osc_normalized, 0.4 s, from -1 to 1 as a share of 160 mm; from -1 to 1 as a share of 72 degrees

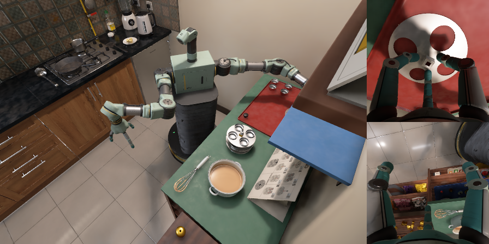R 427 -484 188, 0 0 -100, 0 100 0, 142, tips 0 -82 147, 71 41 147, -71 41 147. L 372 700 26, 0 0 -100, 39 -92 0, 41, tips 0 29 147, 25 -14 146, -25 -14 147. Base. Camera 1110 -201 1069, -63 6 -77, 17 98 -6

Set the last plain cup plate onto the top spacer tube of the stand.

[0.000, 0.000, 0.000, 0.000, 0.000, 0.000, -1.00, 0.000, 0.000, 0.000, 0.000, 0.000, 0.000, 0.000, 0.000, 0.000, 0.000, 0.000, 0.000, 0.000, 0.000, 0.000, 0.66, 0.000, -0.054, -0.006, -0.042, 0.025, -0.009, 0.050, 0.030, -0.010, 0.000, 0.000, 0.000]
